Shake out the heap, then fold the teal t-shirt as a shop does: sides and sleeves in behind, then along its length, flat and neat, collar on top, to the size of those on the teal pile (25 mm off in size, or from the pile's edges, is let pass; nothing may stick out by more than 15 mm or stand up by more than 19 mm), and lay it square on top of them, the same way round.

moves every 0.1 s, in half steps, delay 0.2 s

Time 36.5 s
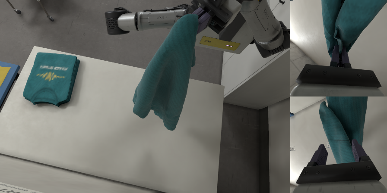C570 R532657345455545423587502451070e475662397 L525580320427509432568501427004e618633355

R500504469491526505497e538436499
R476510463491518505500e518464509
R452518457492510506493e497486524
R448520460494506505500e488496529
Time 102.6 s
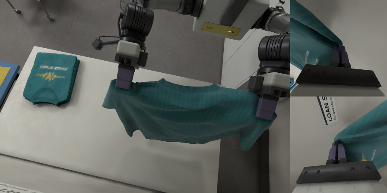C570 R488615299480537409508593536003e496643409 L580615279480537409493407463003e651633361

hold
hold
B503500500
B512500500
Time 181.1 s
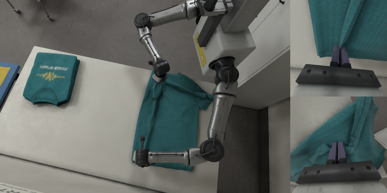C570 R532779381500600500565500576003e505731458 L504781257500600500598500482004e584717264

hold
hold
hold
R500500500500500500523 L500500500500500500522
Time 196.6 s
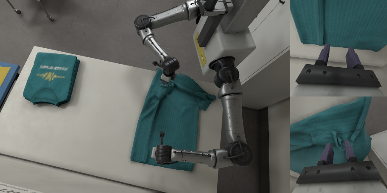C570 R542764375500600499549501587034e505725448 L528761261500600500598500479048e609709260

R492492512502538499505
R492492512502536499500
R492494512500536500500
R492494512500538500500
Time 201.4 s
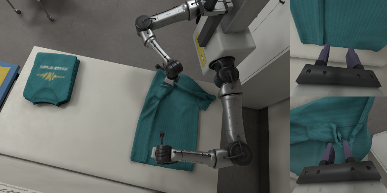C570 R547765371500600500538500593027e506720442 L528761260500600500598500479048e609709260

R503502495500488500500
R502500499500494500500
hold
R500500500
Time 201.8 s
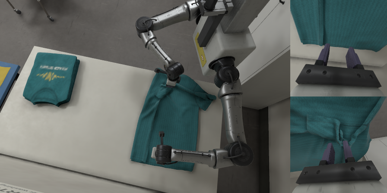C570 R548766369500600500523499597027e507720439 L528761260500600500598500479048e609709260

hold
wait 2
R496510495
R491524492498500501500
R491540492
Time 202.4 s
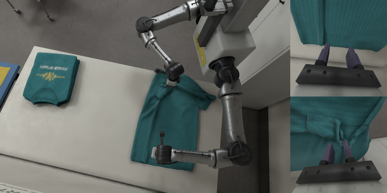C570 R549766369500600500521499598027e507720439 L528761260500600500598500479048e609709260

R496546495
R499538498
R500526500
hold
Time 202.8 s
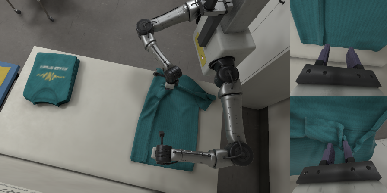C570 R547775368500600500521500598027e507724439 L528761261500600500598500479048e609709260

R500504500
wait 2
R498500501500500500489
R500500503500500500481
R501500504
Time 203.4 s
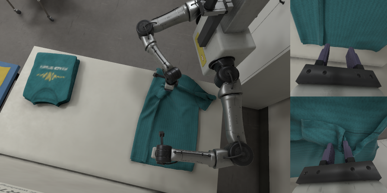C570 R547777368500600500521500598027e508726439 L528761261500600500598500479048e609709260

R501500504500500500473
R501500504
R500500503
R500500503
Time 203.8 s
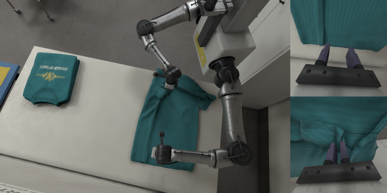C570 R547777368500600500521500598012e508726440 L528761261500600500598500479048e609709260

hold
hold
R499500498500500500515
R499500496500500500513
R500500494500500500505
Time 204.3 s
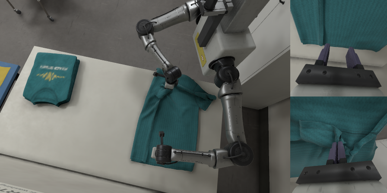C570 R547777369500600500521500598003e507726440 L528761261500600500598500479048e609709260

R500500497
R500500503500500500495
hold
R500500503
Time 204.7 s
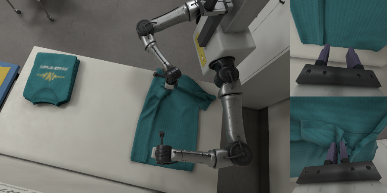C570 R547777368500600500521500598015e508726440 L528761260500600500598500479048e609709260

R501500502
hold
hold
hold
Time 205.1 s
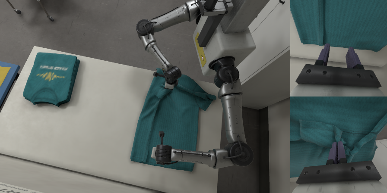C570 R547777369500600500521500598003e507726440 L528761260500600500598500479048e609709260

hold
R496492501
R493480501
R487464503
R484452503
R481444503
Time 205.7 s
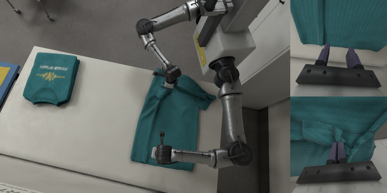C570 R546775369500600500521500598003e507725441 L528761260500600500598500479048e609709260

R481444503
R481452503e492462509
R484460503e494466508
R488470502e497482505
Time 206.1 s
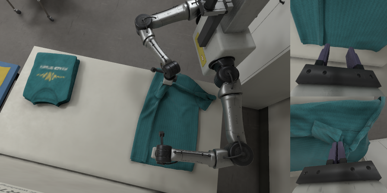C570 R542763370500600500521500598003e505718442 L528761260500600500598500479048e609709260

R496480501e498492504
hold
R500498500
hold
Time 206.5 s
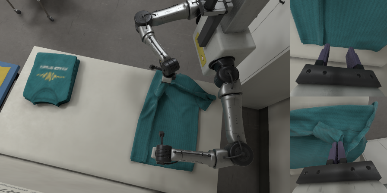C570 R540757370500600500521500598003e504713444 L528761261500600500598500479048e609709260

hold
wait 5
R493488501
R481476503
R465460506
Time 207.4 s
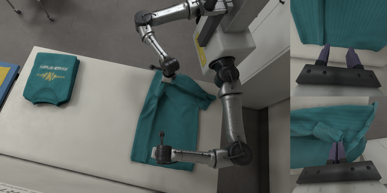C570 R540757370500600500521500598003e504713444 L528761261500600500598500479048e609708260

R452450509
R444450508502500499500
R440456509
R435464510
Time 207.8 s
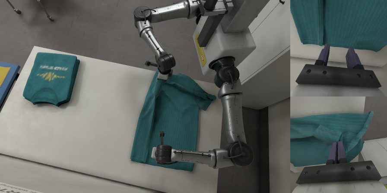C570 R532748372500600500521500598003e503709447 L528761261500600500598500479048e609708260

R434470512
R437476512
R444482511
R458490507
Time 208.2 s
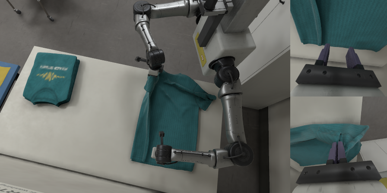C570 R518740374501600500521499598003e502704453 L528761261500600500598500479048e609708260

R474494504
R488498502
hold
hold
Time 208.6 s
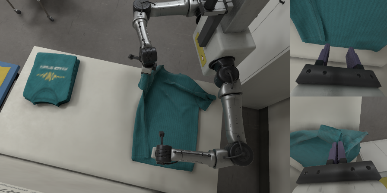C570 R511738375501600501521499598003e502703455 L528761261500600500598500479048e609708260

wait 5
R490506501
R479516503
R463528506
R452536509498502501500
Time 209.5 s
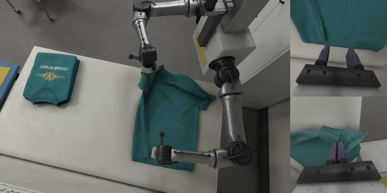C570 R510738375500600501521499598003e502703456 L528761261500600500598500479048e609708260

R451538510
R455534509
R467524504
R481516503
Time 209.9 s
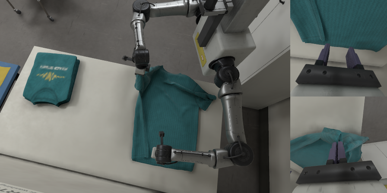C570 R501746377500600500522500598003e501708458 L528761261500600500598500479048e609708260

R493506501
hold
hold
R513500497e500494500
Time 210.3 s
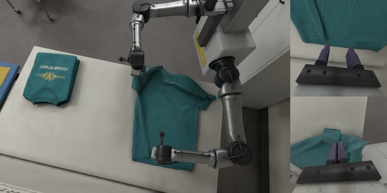C570 R496750378500600500522500598003e501710459 L528761260500600500598500479048e609708260

R527500495e500496497
R548502488e501498492
R564506485 Le499500498
R571510484499498498500
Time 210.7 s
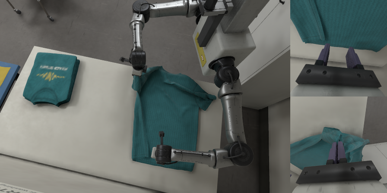C570 R498750377500600500522500598003e501709459 L528761261500600500598500479048e609709260

R568512484
R565524487
R563530488 L500500500
R561540488
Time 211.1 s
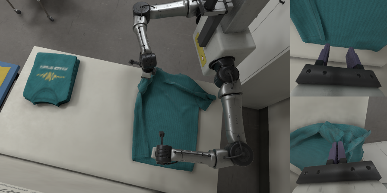C570 R511751374500600499521501598003e502710455 L528761260500600500598500479048e609708260

R556546489500500500500
R549550490
R540554492
R535554494
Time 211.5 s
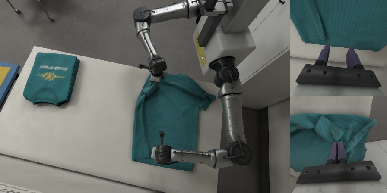C570 R524758372500600499521500598003e503715450 L528761260500600500598500479048e609709260

R526550496
R516538497
R509524498
R504510499
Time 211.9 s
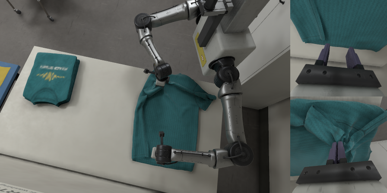C570 R533771370500600500521500598003e505722447 L528761260500600500598500479048e609709260

hold
R500500500
hold
L498500501500500500503
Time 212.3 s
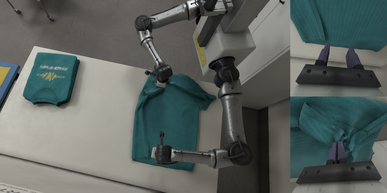C570 R534774370500600499521500598003e505724446 L528761260500600500598500479048e609708260

L488504502500498500500
L475510505500494500495
L458522509500490500500
L446532514500486500487
L449540514500484500500e444512506
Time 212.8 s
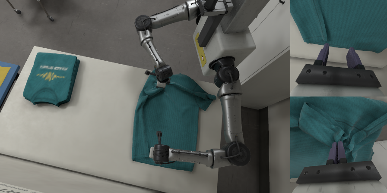C570 R534774370500600500521500598003e505724446 L525762261500600500598500481051e607709260

L459544511500484500491e453508506
L474546506500488500500
L484550503500492500500
L491550502
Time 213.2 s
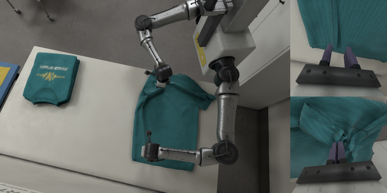C570 R534774370500600500521500598003e505724446 L514771264500600501600500493036e596712261

L496546501498498501500
L500534500
L500522500
hold
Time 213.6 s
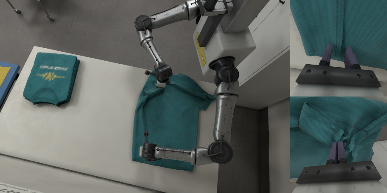C570 R534774370500600500521500598003e505724446 L513780264500600500600500496036e592715262

L500502500
hold
hold
L500500500500500500491
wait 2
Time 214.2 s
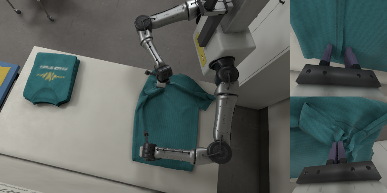C570 R534774370500600499521500598003e505724446 L513783264500600500600500496036e592715262

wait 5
L500500500500500500490
hold
hold
hold
hold
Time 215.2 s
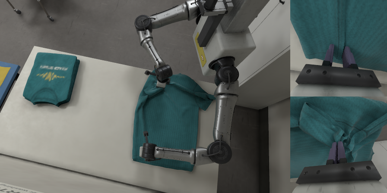C570 R534774370500600500521500598003e505724446 L513783264500600500600500496027e592715262

hold
hold
hold
L500500500502500499493
hold
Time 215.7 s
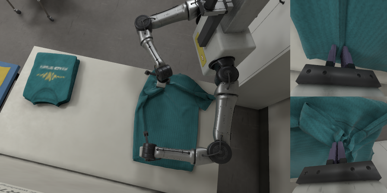C570 R534774370500600500521500598003e505724446 L513783264500600500600500496017e592715262

L500500500500500500497
hold
L500502500500500500495
hold
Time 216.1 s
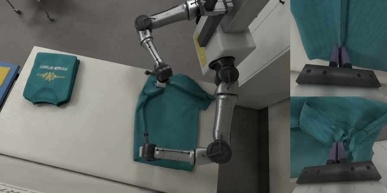C570 R534774370500600500521500598003e505724446 L513783264500600500600500496005e591716262

hold
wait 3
R501498502 L502498496500502500500
R504496505 L501494492500504500500
R508492506 L499490483500508500500
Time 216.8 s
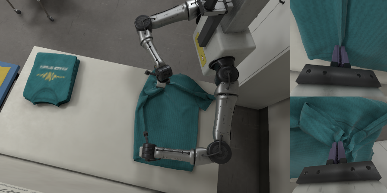C570 R534774370500600500521500598003e505724446 L513783264500600500600500496003e591716262

R509488508 L497486479500512500500
R509486508 L496484477498514501500
R511486509 L497484479497514500500
R511488509501500502500 L499484480499512498500
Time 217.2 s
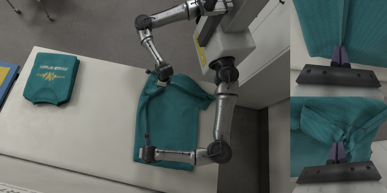C570 R536772371500600499521501598003e505723447 L512781261500600501600500490002e592715262

R506490508 L497486481500510500500
R504492505 L498490486500508500500
R504496502 L498494491500506500500
hold
